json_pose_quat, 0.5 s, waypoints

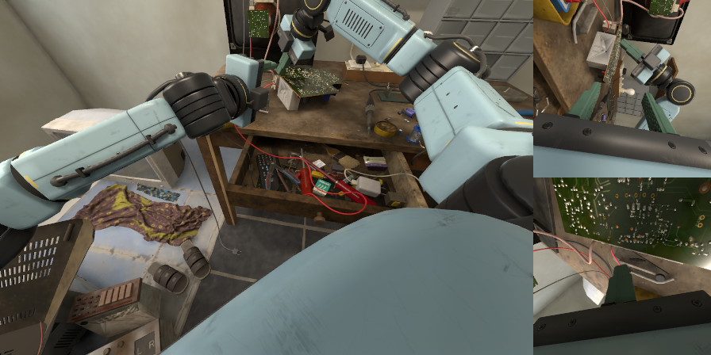R 581 -439 109, 53 6 -85, -85 6 -53, 0. L 434 -282 145, 46 -87 -18, -3 -22 98, 65. Camera 86 -44 307, 54 -37 -75, -56 -83 0
{"right": {"position": [0.581, -0.439, 0.109], "rotation": [0.220, -0.663, 0.696, -0.169], "gripper": 0.000}, "left": {"position": [0.434, -0.282, 0.145], "rotation": [0.610, 0.756, 0.138, 0.192], "gripper": 0.065}}

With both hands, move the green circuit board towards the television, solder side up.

{"right": {"position": [0.491, -0.443, 0.162], "rotation": [0.219, -0.663, 0.696, -0.167], "gripper": 0.049}}
